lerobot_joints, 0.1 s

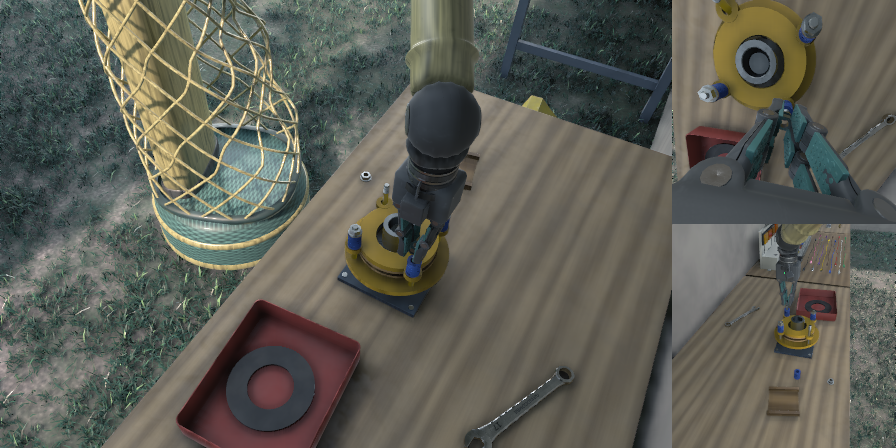R joints 104 13 -58 79 -113 60 -149, 654 -777 174, -1 1 -100, 92 -38 -2, 13. Torso joints 768. Camera 626 -1288 815, -12 63 -77, 98 18 0
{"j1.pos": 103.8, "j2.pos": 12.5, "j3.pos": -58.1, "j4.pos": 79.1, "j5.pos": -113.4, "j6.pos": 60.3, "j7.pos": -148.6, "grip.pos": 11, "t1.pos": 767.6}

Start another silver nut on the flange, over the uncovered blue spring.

{"j1.pos": 103.4, "j2.pos": 12.9, "j3.pos": -57.4, "j4.pos": 78.7, "j5.pos": -113.0, "j6.pos": 59.3, "j7.pos": -150.8, "grip.pos": 0, "t1.pos": 767.7}
